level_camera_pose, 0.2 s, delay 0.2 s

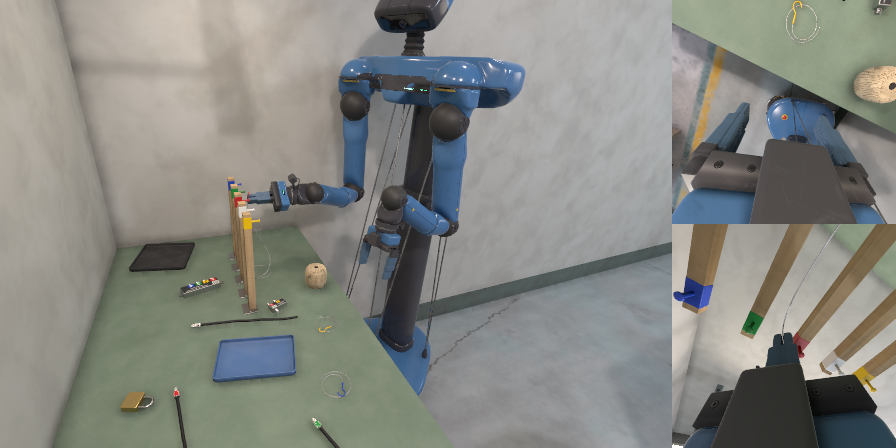R -265 413 1073, -93 0 -38, 29 66 -69, 2. L 147 551 898, -17 98 -13, -61 0 79, 94. Base. Camera 700, 2 42 91, 100 -5 0
R434603518407500462529566431002 L537638474483598487439500579094 B500500500

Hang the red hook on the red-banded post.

R431604516408500462529566431000
